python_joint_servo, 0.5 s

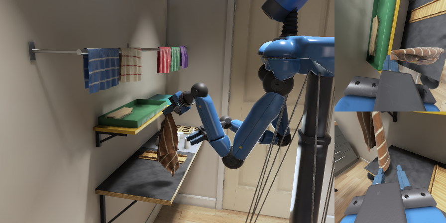R joints -12 -21 132 27 -49 -38, 459 -59 972, 77 51 -39, 60 -78 16, 37. L joints -7 19 138 18 -100 -83, 557 89 1157, 75 -39 -53, -57 1 -82, 2. Torso joints 667. Base. Camera 213 1439 1468, 24 -95 -22, -97 -25 2
right.servo_j([-0.204, -0.373, 2.312, 0.474, -0.850, -0.658])
right.gripper.move(0.037)
left.servo_j([-0.124, 0.326, 2.404, 0.307, -1.740, -1.454])
left.gripper.move(0.002)
torso.move(0.667)
base.move(0.000, 0.000, 0.000)

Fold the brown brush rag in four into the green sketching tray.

right.servo_j([-0.398, -0.333, 2.272, 0.315, -0.746, -0.377])
right.gripper.move(0.034)
left.gripper.move(0.000)
